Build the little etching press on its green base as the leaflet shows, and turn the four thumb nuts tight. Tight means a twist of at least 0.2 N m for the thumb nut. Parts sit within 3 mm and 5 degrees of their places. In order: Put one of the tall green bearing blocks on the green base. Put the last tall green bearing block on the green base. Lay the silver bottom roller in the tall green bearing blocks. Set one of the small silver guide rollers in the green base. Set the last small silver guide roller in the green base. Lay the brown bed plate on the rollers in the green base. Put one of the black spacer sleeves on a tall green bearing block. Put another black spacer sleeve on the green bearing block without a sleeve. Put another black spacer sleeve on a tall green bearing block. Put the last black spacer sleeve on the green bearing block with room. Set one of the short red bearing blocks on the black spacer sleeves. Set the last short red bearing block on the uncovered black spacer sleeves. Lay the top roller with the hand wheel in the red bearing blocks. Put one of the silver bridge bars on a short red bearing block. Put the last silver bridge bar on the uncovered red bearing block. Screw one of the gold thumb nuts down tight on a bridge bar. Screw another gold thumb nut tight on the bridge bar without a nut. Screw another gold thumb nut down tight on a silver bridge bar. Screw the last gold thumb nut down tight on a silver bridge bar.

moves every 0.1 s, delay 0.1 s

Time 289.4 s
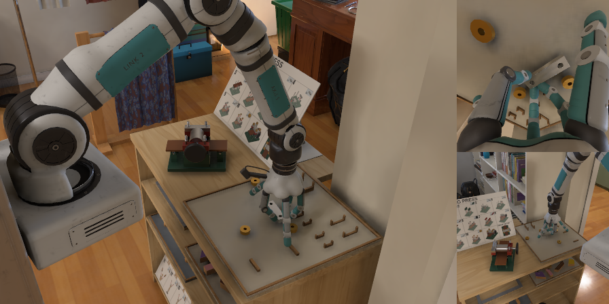C534 R535706480500600500593500536019t500483646i604466637m509515645r492515646l396466637e490557453

R482472516500510500500i494502504l503501502
R474473524500520499500i497501502l505502503
R467477530499527499500i498501501m498489495r503486493l506502504
R465481532499531499500i497501502
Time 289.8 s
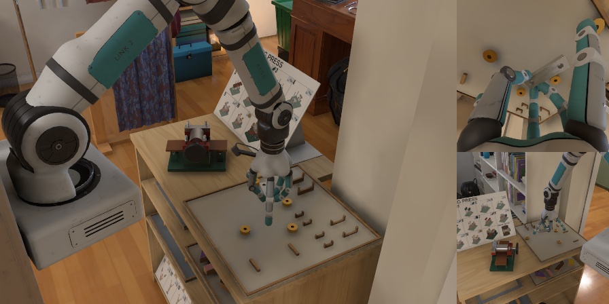C534 R526695488501600499599499516019t500482646i598468641m509515645r492515646l401468640e482548454

R465482532500533499500m499488495r502486493l504501502
R465483531500533499500
R465483531500533499500
R465483532500533499500r501485493l503501501
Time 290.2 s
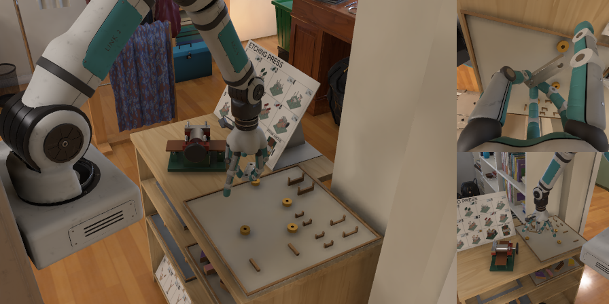C534 R509687504503600497593496463019t500482647i596469643m509515645r492515646l406469643e468542461

R465483532500533499500
R465483532501533499500l503501502
R465483531501533498500
R465483532501533498500m500488494r500485493l502501501
